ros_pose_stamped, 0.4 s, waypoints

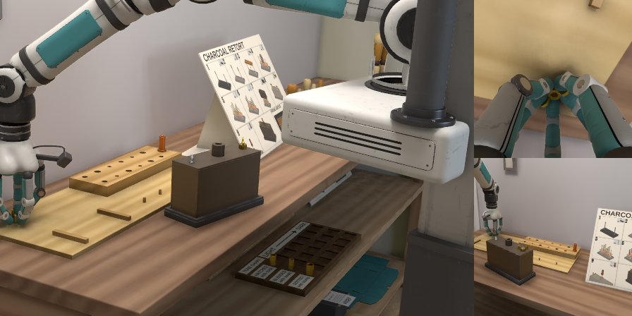R 654 362 25, 0 0 -100, 41 91 0, 17, tips 0 -13 147, 14 -5 148, 10 15 148, -11 15 147, -15 -5 148. Base. Camera -531 1188 580, 60 -75 -29, -77 -64 6
pose: {position: {x: 0.6543, y: 0.3621, z: 0.0253}, orientation: {x: -0.211, y: -0.977, z: -0.002, w: 0.001}}
gripper: {position: 0.0167}
thumb: {thumb_x: 0.0000, thumb_y: -0.0126, thumb_z: 0.1469}
index: {index_x: 0.0141, index_y: -0.0050, index_z: 0.1477}
middle: {middle_x: 0.0101, middle_y: 0.0146, middle_z: 0.1477}
ring: {ring_x: -0.0112, ring_y: 0.0149, ring_z: 0.1473}
little: {little_x: -0.0145, little_y: -0.0053, little_z: 0.1475}
base: {forward: 0.0000, left: 0.0000, turn_left: 0.000}

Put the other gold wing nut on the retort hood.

pose: {position: {x: 0.6544, y: 0.3612, z: 0.0238}, orientation: {x: -0.211, y: -0.977, z: -0.001, w: 0.001}}
gripper: {position: 0.0145}
thumb: {thumb_x: 0.0000, thumb_y: -0.0100, thumb_z: 0.1462}
index: {index_x: 0.0049, index_y: -0.0016, index_z: 0.1481}
middle: {middle_x: 0.0102, middle_y: 0.0139, middle_z: 0.1468}
ring: {ring_x: -0.0108, ring_y: 0.0154, ring_z: 0.1468}
little: {little_x: -0.0109, little_y: -0.0035, little_z: 0.1466}
base: {forward: 0.0000, left: -0.0001, turn_left: 0.000}
